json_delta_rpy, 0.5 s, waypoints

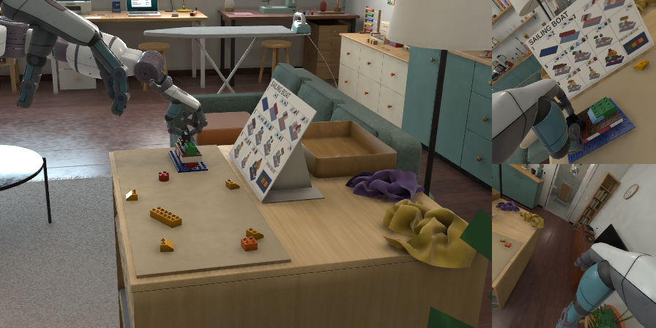R 632 -366 486, -1 0 -100, 100 0 -1, 119, tips 21 -14 152, 30 130 154, 6 130 155. L 689 689 95, -3 1 -100, -96 -28 2, 13, tips 25 -34 134, 26 -80 136, 9 -56 79. Base. Camera 909 -1314 736, -1 94 -35, 100 2 2

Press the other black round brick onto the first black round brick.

{"right": {"position": {"x": 0.3, "y": 0.4, "z": 0.0}, "thumb": {"thumb_x": -0.1, "thumb_y": 0.0, "thumb_z": 0.0}}, "left": {"position": {"x": -1.5, "y": 0.1, "z": -10.7}, "grip": 0.00, "thumb": {"thumb_x": 1.0, "thumb_y": -14.0, "thumb_z": -6.0}, "index": {"index_x": 2.9, "index_y": 15.0, "index_z": -6.9}, "middle": {"middle_x": 0.0, "middle_y": 0.0, "middle_z": 0.1}}}
